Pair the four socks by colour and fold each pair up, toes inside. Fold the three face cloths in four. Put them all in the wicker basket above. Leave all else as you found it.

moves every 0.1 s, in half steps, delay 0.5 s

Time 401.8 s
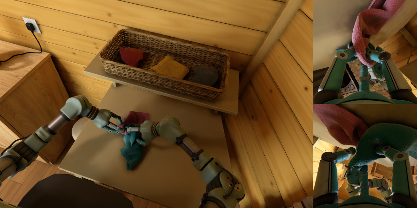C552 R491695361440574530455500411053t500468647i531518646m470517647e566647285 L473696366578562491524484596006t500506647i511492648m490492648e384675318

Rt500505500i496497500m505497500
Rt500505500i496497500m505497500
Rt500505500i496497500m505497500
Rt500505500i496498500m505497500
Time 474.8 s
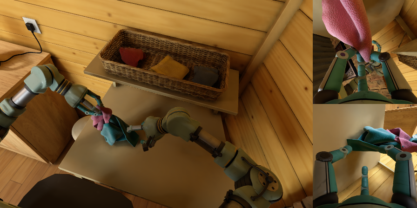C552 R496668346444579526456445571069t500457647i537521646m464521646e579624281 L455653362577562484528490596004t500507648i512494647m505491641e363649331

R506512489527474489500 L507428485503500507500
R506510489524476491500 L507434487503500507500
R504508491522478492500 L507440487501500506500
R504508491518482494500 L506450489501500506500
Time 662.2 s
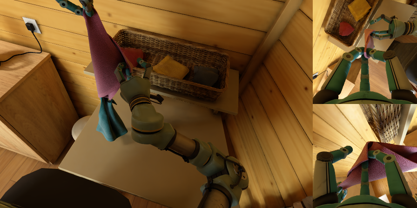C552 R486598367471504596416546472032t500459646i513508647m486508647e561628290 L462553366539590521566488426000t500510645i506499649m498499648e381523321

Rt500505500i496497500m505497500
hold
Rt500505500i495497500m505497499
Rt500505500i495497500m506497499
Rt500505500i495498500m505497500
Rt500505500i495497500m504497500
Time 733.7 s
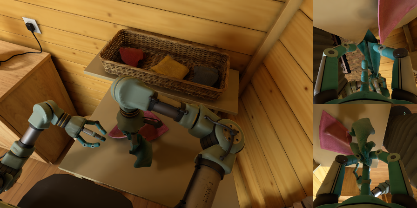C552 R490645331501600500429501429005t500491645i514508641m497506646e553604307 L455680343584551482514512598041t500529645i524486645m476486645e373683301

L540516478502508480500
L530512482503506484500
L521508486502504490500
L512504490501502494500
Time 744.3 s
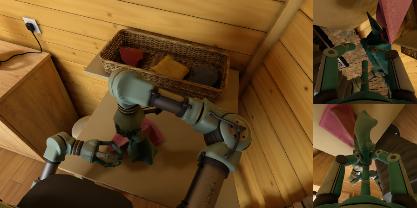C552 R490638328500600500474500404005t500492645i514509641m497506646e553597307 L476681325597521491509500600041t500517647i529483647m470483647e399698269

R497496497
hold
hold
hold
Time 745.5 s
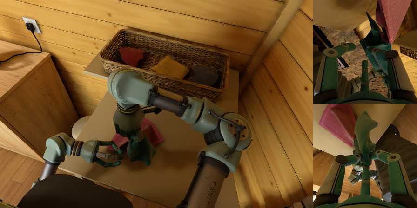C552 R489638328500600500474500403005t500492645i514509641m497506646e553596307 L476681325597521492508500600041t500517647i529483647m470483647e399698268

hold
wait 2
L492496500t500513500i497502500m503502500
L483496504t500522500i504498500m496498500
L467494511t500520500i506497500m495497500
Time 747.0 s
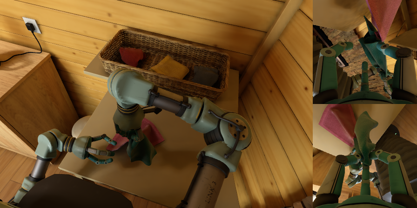C552 R489638328500600500474500403005t500492645i514509641m497506646e553596307 L466680329597521492508500600063t500540647i535480647m466480647e391697271

L514520532501488531500
L516522532501488533500
L514524528500490529500e520494533
L515522524502492521500e524498523
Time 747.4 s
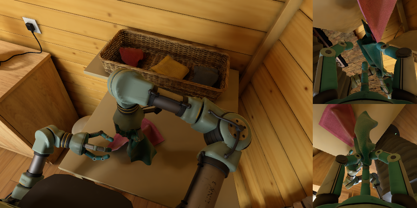C552 R489638328500600500474500403005t500492645i514509641m497506646e553596307 L464681333597524493507500600064t500540647i535480647m466480647e388696275

L519522514501494513500
L523520509
L530520502
L537518500
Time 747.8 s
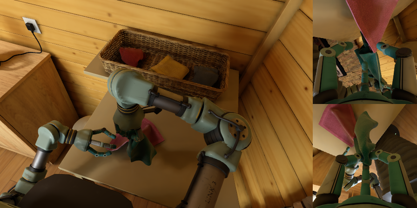C552 R489638328500600500474500403005t500492645i514509641m497506646e553596307 L466685338592540499501501600064t500540647i535480647m466480647e389695281

L541520499
L544518497e548504494
L539516498e546502494
L537512498
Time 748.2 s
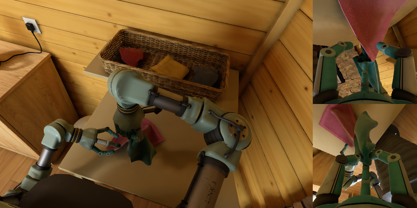C552 R489638328500600500474500403005t500492645i514509641m497506646e553596307 L469689341589546502497500600064t500540647i535480647m466480647e392695283

L529508496
L521506496
hold
L505500497
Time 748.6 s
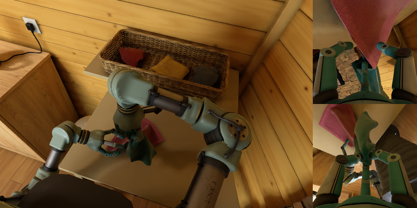C552 R489638328500600500474500403005t500492645i514509641m497506646e553596307 L476693342589546502497500600064t500540647i535480647m466480647e399696282

hold
hold
hold
hold
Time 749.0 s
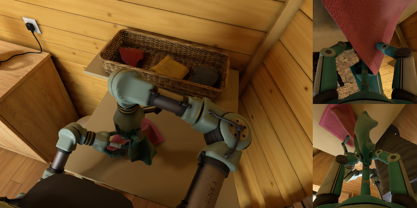C552 R489638328500600500474500403005t500492645i514509641m497506646e553596307 L480694341589546502497500600064t500540647i535480647m466480647e404696281

Lt500495500i496502500m504502500
Li495503500m505503500
Lt500495500
Lt500495500i495503500m505503500
Lt500495500i495503500m505503500
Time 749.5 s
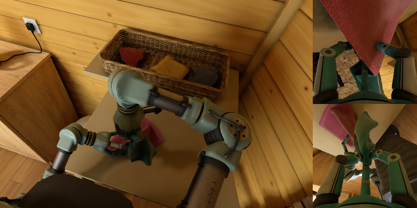C552 R489638328500600500474500403005t500492645i514509641m497506646e553596307 L481695341588547502497500600064t500540647i535480647m466480647e405696280

Lt500495500i495503500m505503500
Lt500495500i495503500m505503500
Lt500495500i495503500m505503500
Lt500495500i495503500m505503500
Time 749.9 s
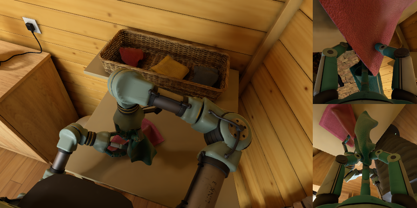C552 R489638328500600500474500403005t500492645i514509641m497506646e553596307 L481695341588547502497500600054t500535647i531483647m470483647e405696280

Lt500495500i495503500m505503500
Lt500495500i495503500m505503500
Lt500495500i495503500m505503500
Lt500495500i495503500m505503500
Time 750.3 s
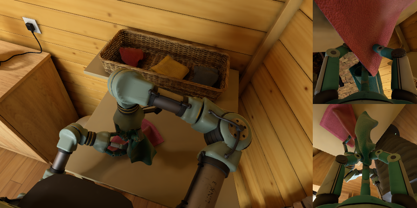C552 R489638328500600500474500403005t500492645i514509641m497506646e553596307 L481695341588547502497500600041t500529647i525486647m475486647e405696280

Lt500495500i495503500m505503500
Lt500495500i495503500m505503500
Lt500495500i494503500m505503500
Lt500495500i494503500m505503500
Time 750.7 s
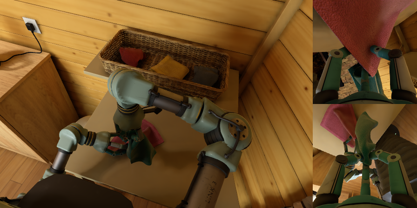C552 R489638328500600500474500403005t500492645i514509641m497506646e553596307 L481695341588547502497500600028t500522647i519489647m481489647e405696280

Lt500495500i494503500m505503500
Lt500494499i494503499m506503499
Lt500494499i494504499m506503499
Lt500493499i493504499m506504499
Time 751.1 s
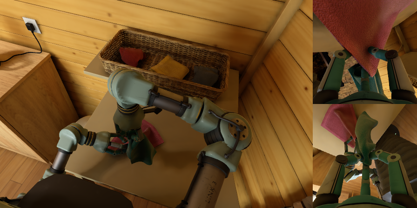C552 R489638328500600500474500403005t500492645i514509641m497506646e553596307 L481695341588547502497500600017t500517647i514492647m486492647e405696280

Lt500497499i496503498m504503498
Lt500483491i480513486m521512486
Lt500470480i465521468m535521469
Lt500462471i458525453m543525453
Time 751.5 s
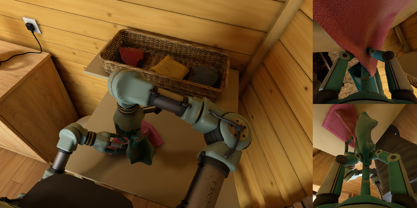C552 R489638328500600500474500403005t500492645i514509641m497506646e553596307 L481695341588547502497500600004t500511648i508495648m492495648e405696280

hold
hold
Li463527455m542524454
Li464527456
hold
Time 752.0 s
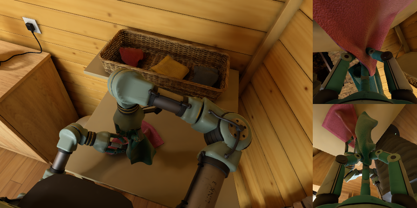C552 R489638328500600500474500403005t500492645i514509641m497506646e553596307 L481695341588547502497500600001t500510648i505495648m493496648e405696280

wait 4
L497494503500502502500
R497500495502502500500 L494490507499502504500
R495502495502506500500 L489482514498504510500
R491504494500510500500 L485476521497504512500
R489506494500512500500 L480468526499506516500
R487508493500514500500 L477464532496508518500
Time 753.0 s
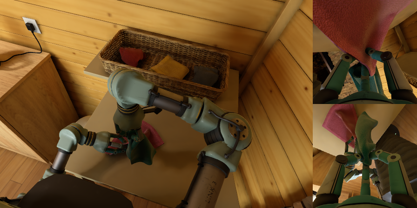C552 R489638328500600500474500403005t500492645i514509641m497506646e553596307 L481695341588547502497500600001t500510648i501494647m492496648e405696280

R485510493500516500500 L476460536495510522500e469458598
R486514491500518500500 L476458536495510522500
R486516491500520500500 L476456534497508522500
R486518491500520500500 L477458532497508522500
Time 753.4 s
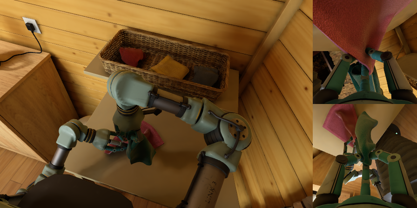C552 R489638328500600500471500404005t500492645i514509641m497506646e553596307 L479693343587550500499501600001t500510648i501494647m492496648e402695286

R486522491502520502500 L480460528497506522500
R486528491501520506500 L480460526499506522500
R486542489500520508500 L482458527501506523500
R488552489502522511500 L482456527501506525500
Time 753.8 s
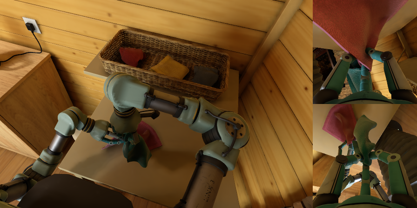C552 R486640327500600500463500407005t500492645i514509641m497506646e552596308 L476687349580559495504503600001t500510648i501494647m492496648e397689301

R486566489502524511500e504576499 L482454527501506525500
R486572489502524511500e507586495 L480454526500506527500e493426572
R485578486502524511500 L480454526502506527500
R486578489502524511500 L480452524503506525500
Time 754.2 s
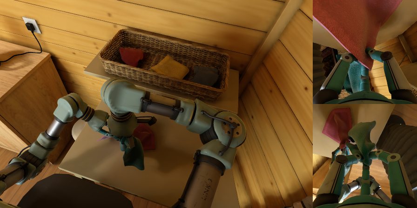C552 R484644326499600501452500412005t500492645i514509641m497506646e551598308 L472681354572569491507505600001t500510648i501494647m492496648e392680314

R486580489502522511500 L483456523501506525500
R488578489502518509500 L486460519501504523500
R490578490502516509500e501588478 L488464518500504520500
R491578492501514506500e499590475 L489470514501504516500
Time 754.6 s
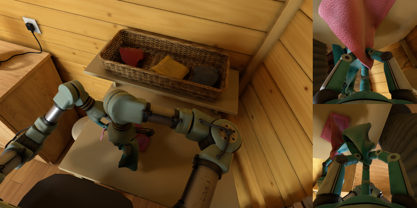C552 R481655324493600502441497419005t500492645i514508641m497506646e552609308 L468675359561578489510506599001t500510648i501494647m492496648e388668327

R491582492500512508500 L492476510501502513500
R491584492501512506500 L495482505502502509500
R491586492501512506500 L498488502
R491584492501510506500i474486481
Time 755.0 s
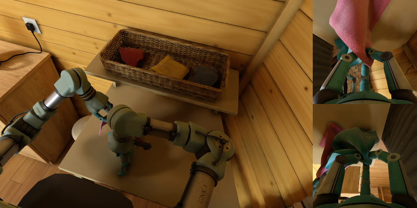C552 R479668323488599504432494427005t500492645i515508641m497506646e553622306 L465668363549586488512507599001t500510648i501494647m492496648e388655337

R493578492501508506500
R493568492501508504500e492572461
R495552493502506502500
R497536493
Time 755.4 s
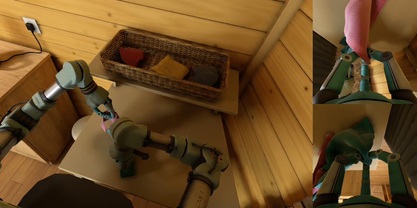C552 R477682322484599505427491432005t500492645i515508640m497506646e553637302 L463664365542590488513507599001t500510648i501494647m492496648e388647341

R499520496500502502500
R499510496
hold
hold
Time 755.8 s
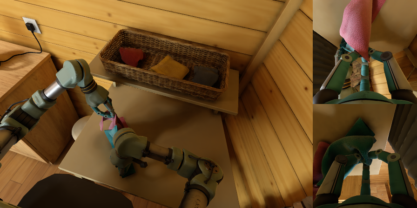C552 R476695322481598506424489436005t500492645i515508640m497506646e552650296 L463664365541590488513507599001t500510648i501494647m492496648e388647341

hold
hold
hold
hold
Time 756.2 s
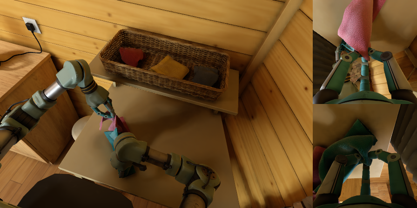C552 R476700321480598507423489438005t500492645i515508640m497506646e551654293 L463664365541591488514507599001t500510648i501494647m492496648e388647341

hold
R500500500
R499502504t500522485i480489488m529479470
R496504509t500499497i497499500m503494492
